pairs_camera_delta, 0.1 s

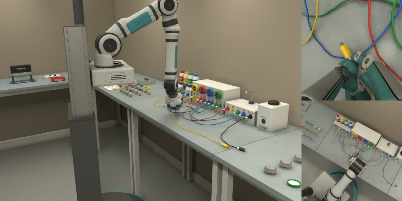R 153 49 1812, 18 57 80, -17 82 -54, 17, tips 0 30 96, 10 -2 149, -1 -7 133, 7 -11 113, -9 -2 148. Base. Camera 578, -3 -96 -27

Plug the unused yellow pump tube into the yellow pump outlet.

position x=+0 y=-1 z=+0 rotation rx=+0.1 ry=-0.1 rz=+0.2 grip=+2 thumb thumb_x=+0 thumb_y=-2 thumb_z=+5 index index_x=-5 index_y=+1 index_z=-2 middle middle_x=-1 middle_y=+0 middle_z=-1 ring ring_x=+3 ring_y=-3 ring_z=-7 little little_x=+6 little_y=+1 little_z=-3 | base forward=+0 left=+0 turn_left=+0.0
